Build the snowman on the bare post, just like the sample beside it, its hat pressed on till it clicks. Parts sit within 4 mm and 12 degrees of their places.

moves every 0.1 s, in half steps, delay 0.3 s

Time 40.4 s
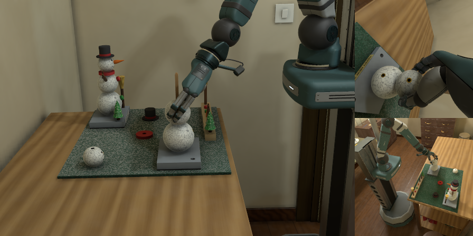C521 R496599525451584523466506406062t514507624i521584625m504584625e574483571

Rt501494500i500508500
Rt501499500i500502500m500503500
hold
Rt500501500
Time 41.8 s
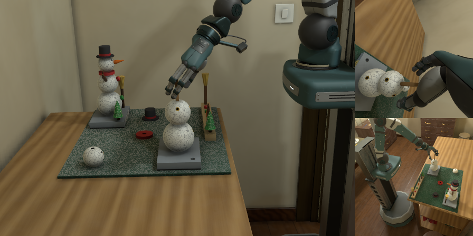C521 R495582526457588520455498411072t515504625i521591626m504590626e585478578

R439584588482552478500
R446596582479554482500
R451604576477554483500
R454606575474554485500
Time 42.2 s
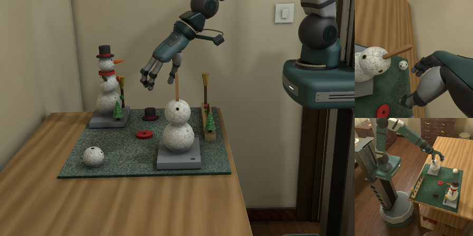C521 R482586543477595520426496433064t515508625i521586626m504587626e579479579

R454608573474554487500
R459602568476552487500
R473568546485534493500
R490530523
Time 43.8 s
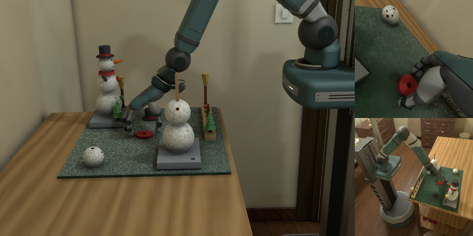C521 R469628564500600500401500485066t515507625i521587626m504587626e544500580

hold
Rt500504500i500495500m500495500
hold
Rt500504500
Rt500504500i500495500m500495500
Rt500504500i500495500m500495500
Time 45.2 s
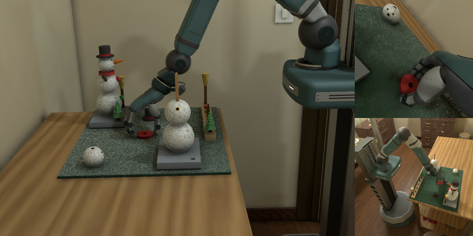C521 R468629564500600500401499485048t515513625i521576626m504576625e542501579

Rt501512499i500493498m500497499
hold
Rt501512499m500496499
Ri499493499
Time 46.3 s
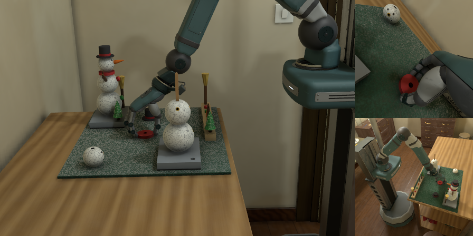C521 R469626564500600500401500484046t515514624i521574625m503575625e544499579

R525368464500492500500
R528370458500490502500
R530376451500488500500
R537390432500484500500
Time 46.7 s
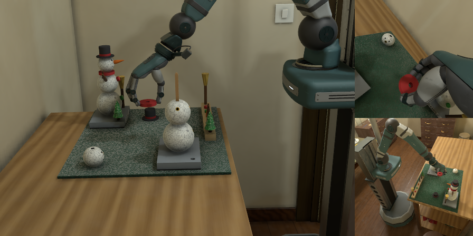C521 R473598558499600500402499480046t515514624i521574625m503575625e564485581

R547410413500480498500
R560436397500474498500
R567460392500472498500
R561490410500476498500
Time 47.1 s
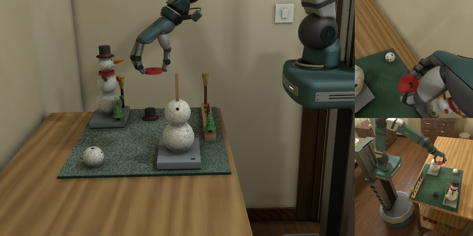C521 R479573548498600499404498471046t515514624i521574625m503575625e581479582

R547512433500484498500
R525516462498492498500
hold
R503502494
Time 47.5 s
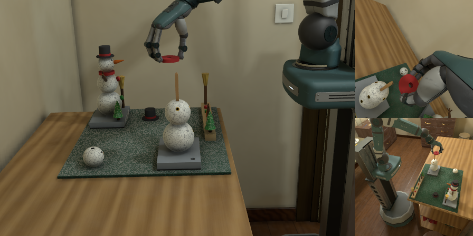C521 R491564530499600500411499455046t515514624i521574625m503575625e589477582

hold
hold
hold
R498510500500500498500
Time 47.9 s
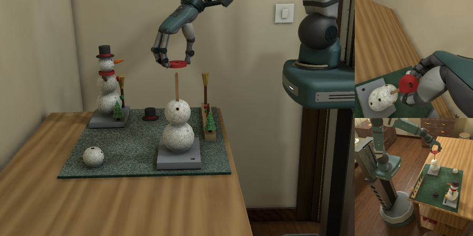C521 R495566525500600500412499452046t515514624i521574625m503575625e589477581

R498522500
R498528500
R500530500
R500538500
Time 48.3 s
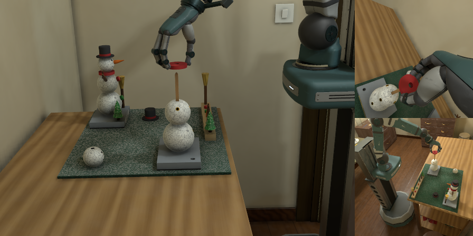C521 R495567525500600500412500452046t515514624i521574625m503575625e588477581

R500552500
R498566500
R500574500
R500562500
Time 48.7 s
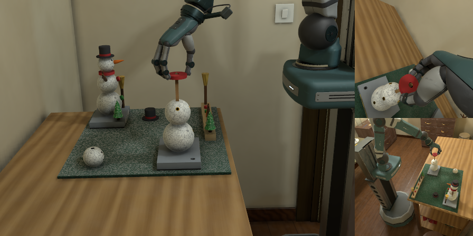C521 R494575525501600500412500452046t515514624i521574625m503575625e585478579

R500540500
R500518500
hold
hold
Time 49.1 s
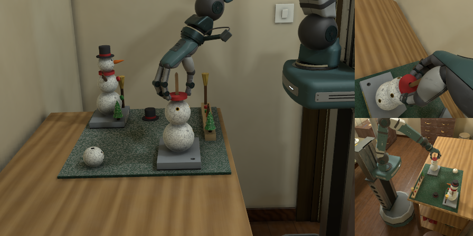C521 R494588524501600500412501452046t515514624i521574625m503575625e579480576

Rt500506500i500496500m500498500
Rt499500500i500499500m500499500
Rt500498500i500502500m500502500
Rt500496500i500504500m500504500
Rt500491500i500512500m500513500
Rt500492500i500511500
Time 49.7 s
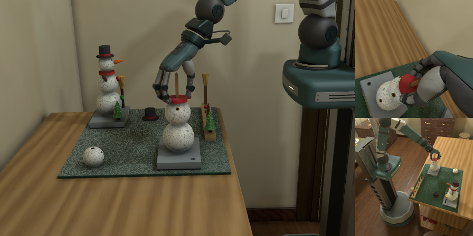C521 R494589524500600500412500452047t515513624i521575625m503575625e577481575

Rt500496500m501508500
Rt501500500m501502500
hold
hold
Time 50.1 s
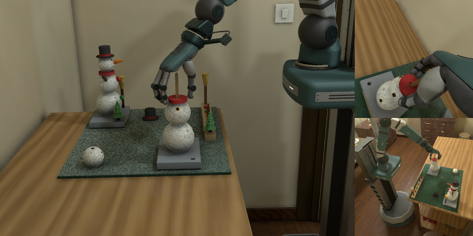C521 R494589524501600500412500452064t515506624i521585625m503585625e577481575

R500458502t500504500i500497500m500499500
R500416502t500513500i500492500m500496500
R498394502498504498500t500506500i500497500m500498500
R491406502498512491500t500499500m500498500
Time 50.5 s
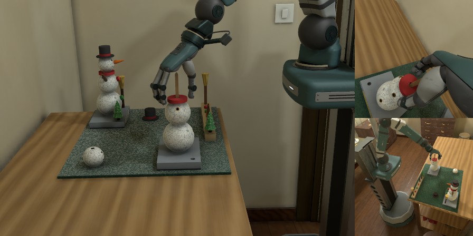C521 R494589524501600500412501452067t515506624i521587625m504587625e577481575

R472436507493528480500i500503500
R457468510489544472500
R447492513488552467500i500501500
R443504514488556467500
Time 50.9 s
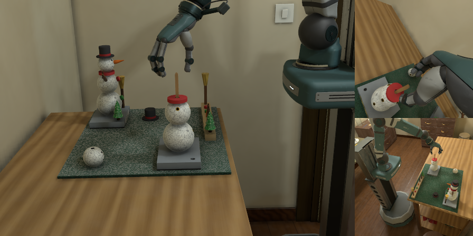C521 R493569525504600498410503457058t515511624i521583625m504585625e585478579

R438512515487556471500
R434518514489558473500
R432526514489558473500
R433532512490560476500
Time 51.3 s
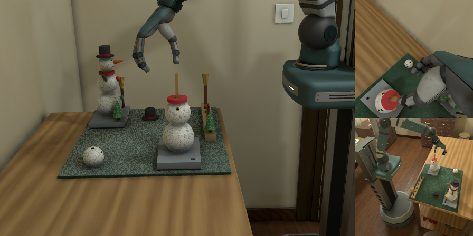C521 R483567526524596484403523491061t515509624i521585625m504584625e576481576

R433538510490560476500
R435546508492560478500
R436556504492560478500
R437564501493562480500
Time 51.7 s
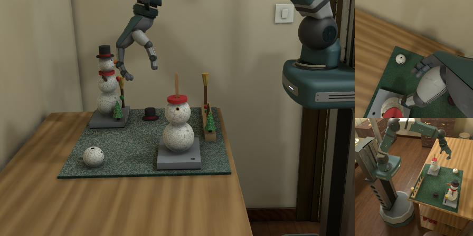C521 R470573528530589465413541528061t515509624i521585625m504584625e562488572

R437570499495562481500
R440576497497562483500
R440580493497562483500
R441582491499564484500
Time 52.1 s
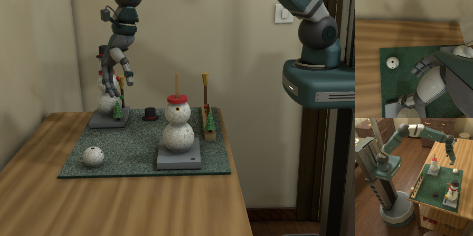C521 R457584527525582449440555558061t515509624i521585625m504584625e546500569

R441582489501562484500
R443578489503558486500
R463552493501538492500
R484520497500516498500
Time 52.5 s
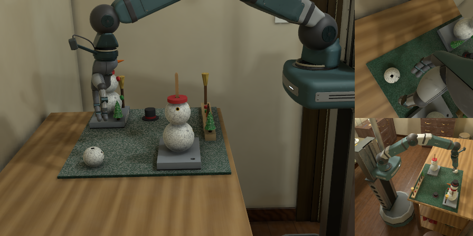C521 R444600526510579440478560577061t515509624i521585625m504584625e532519565

hold
hold
R500536488
R502570476500496500500
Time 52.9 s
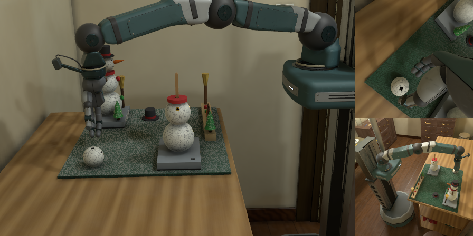C521 R437609524501580440499560580061t515509624i521585625m504584625e524540562

R502578468500494500500
R500556469
R502530480
hold
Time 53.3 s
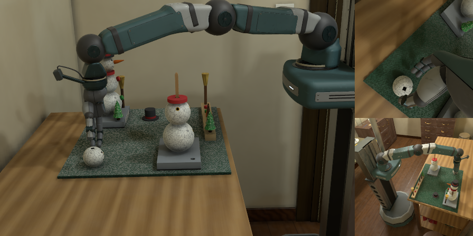C521 R438618521502580440498560580061t515509624i521585625m504584625e524544560

R500502500
hold
R500500500500498500500t500505500i500495500m500495500
Ri500495500
Rt500505500i500495500m500495500
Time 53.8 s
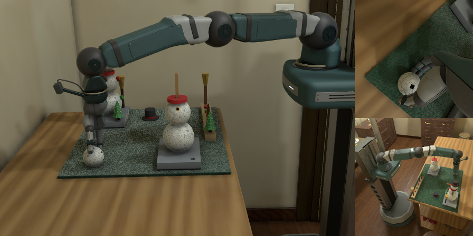C521 R438624518502580440497560580060t515509624i521584625m504584625e523552558

Rt500504500i500495500m500495500
Rt500504500i500495500m500495500
Rt500504500i500495500m500495500
Rt500501500i500499500m499500500
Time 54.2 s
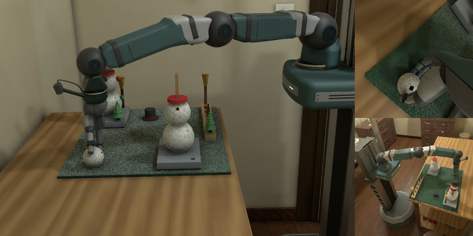C521 R438624518503580440496560580051t515514624i521579625m504579625e523552558

Rt500506500i500498500m500500499
Rt500506499
Rt500507499i500497499m500498499
Ri500496499m500497500
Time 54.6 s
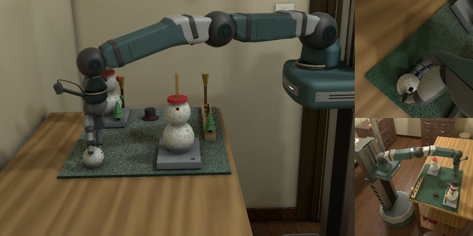C521 R438624518503580440496560580048t515514625i521576625m504577626e523552558

hold
hold
hold
R500492500e500494500
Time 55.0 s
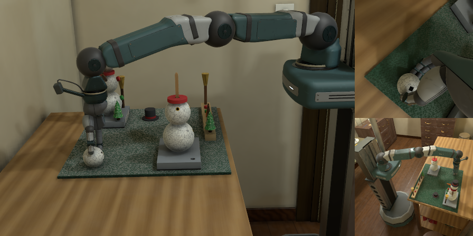C521 R438624518503580440496560580047t515515624i521577625m504577625e523552558

R500484500e500486500
R500474500e500474500
R500466502e500466500
R500458502e500458500
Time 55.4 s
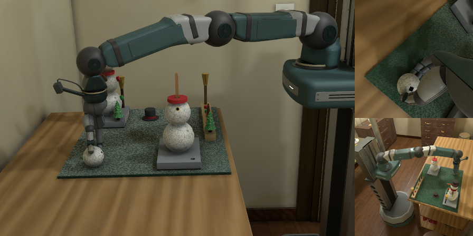C521 R438623518503580440496560580047t515515624i521577625m504577625e523552558

R500450500e500454500
R500444500e500448500
R500446500e500450500
R500450500e500452500
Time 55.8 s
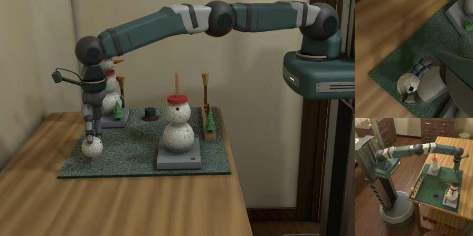C521 R438615518503580440496560580047t515515624i521577625m504577625e523545558

R500454500e500454500
R500454500e500454500
R500456500e500456500
R500454500e500454500
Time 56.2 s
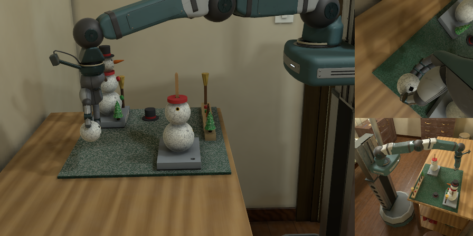C521 R438604518503580440496560580047t515515624i521577625m504577625e523535558

R500452500e500452500
R500452500e500450500
R500452500e500452500
R500452502e500452500
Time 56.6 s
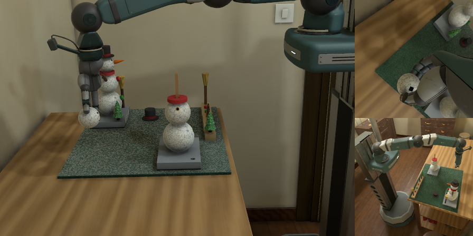C521 R438595518503580440496560580047t515515624i521577625m504577625e523525558

R500452502e500452500
R500450500e500450500
R500452500e500452500
R500450500e500450500
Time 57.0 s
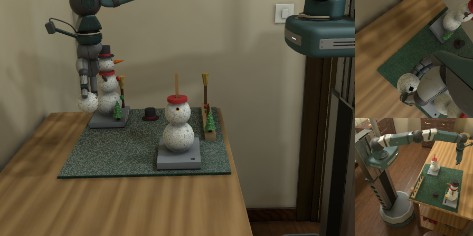C521 R438585518503580440496560580047t515515624i521577625m504577625e523515558

R500452500e500452500
R500450500e500450500
R500450500e500450500
R500452500e500452500
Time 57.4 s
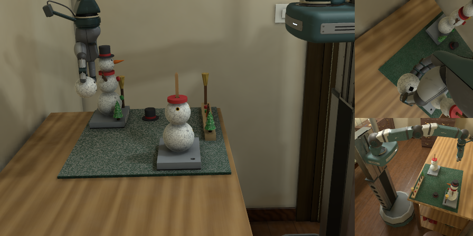C521 R438575518503580440496560580047t515515624i521577625m504577625e523505558

R500452500e500452500
R500452500e500450500
R500452500e500452500
R500456502e500454500
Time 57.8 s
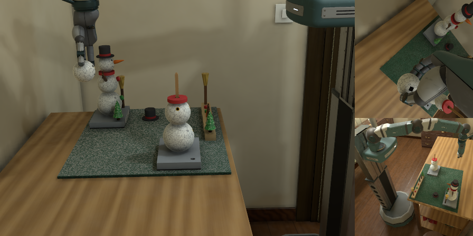C521 R438565518503580440496560580047t515515624i521577625m504577625e523495558

R500460502e500456500
R500468500e500464500
R500478500e502476500
R502488500e500484502
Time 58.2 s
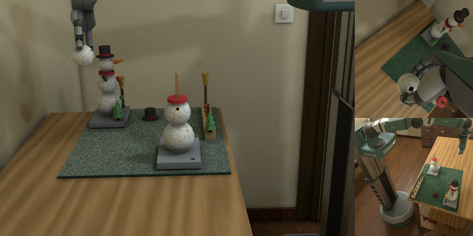C521 R438555518503580440496560580047t515515624i521577625m504577625e523486558

hold
R500496500
hold
hold
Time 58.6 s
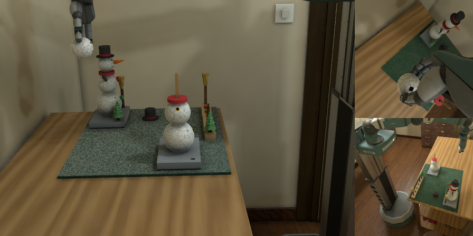C521 R438552518503580440496560580047t515515624i521577625m504577625e523480558

R522500502500504500500
R546504504500506500500
R562502505500508500500
R562504505500508500500
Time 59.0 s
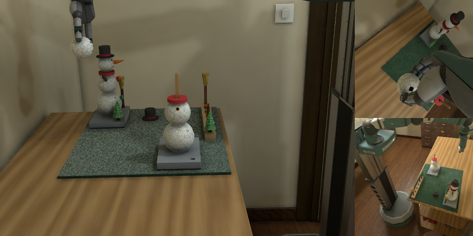C521 R438552518503580440496560580047t515515624i521577625m504577625e523480558

R576508506500510500500
R602512509500514498500
R626512511500516498500
R634512511500516498500
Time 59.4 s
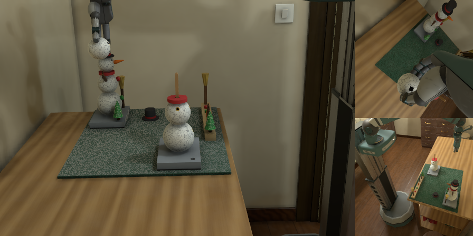C521 R450553519499580440500560580047t515515624i521577625m504577625e528460558

R632516510500514498500
R628522512500512498500
R628526512500512498500
R628526512500512498500
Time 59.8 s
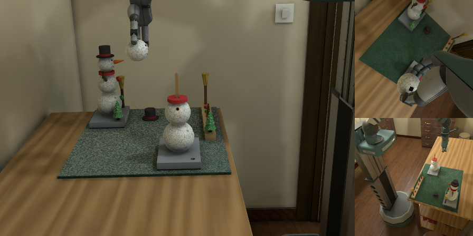C521 R474555521492579440509561579047t515515624i521577625m504577625e539441559

R596520510
R546510506
R510504502
R498502500500500498500
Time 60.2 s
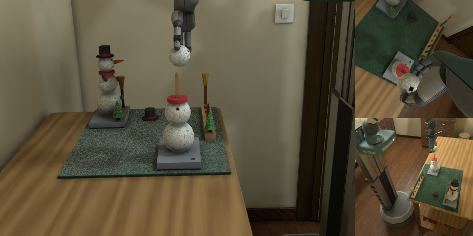C521 R500560523487579441516561578047t515515624i521577625m504577625e549430558

R500500500
hold
hold
R469504515500506498500
